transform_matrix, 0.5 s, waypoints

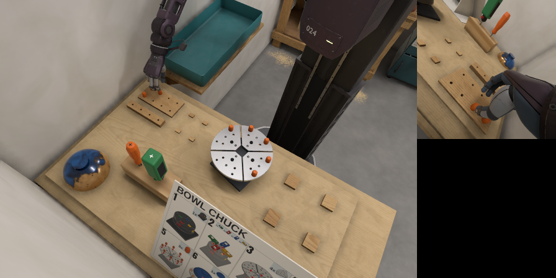R 452 -375 81, 0 1 -100, 91 42 0, 28, tips 13 19 104, 20 60 106, 5 60 105, -8 34 55, -18 33 50. Base. Camera 782 265 854, -35 -38 -86, -75 66 2
matrix: -0.425 0.905 0.000 0.452 0.905 0.425 0.007 -0.375 0.006 0.003 -1.000 0.081; gripper: 0.028; thumb: 0.013 0.019 0.104; index: 0.020 0.060 0.106; middle: 0.005 0.060 0.105; ring: -0.008 0.034 0.055; little: -0.018 0.033 0.050
base: 0.000 0.000 0.000

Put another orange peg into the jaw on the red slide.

matrix: -0.422 0.907 0.000 0.454 0.907 0.422 0.005 -0.382 0.005 0.002 -1.000 0.073
base: 0.000 -0.001 0.000
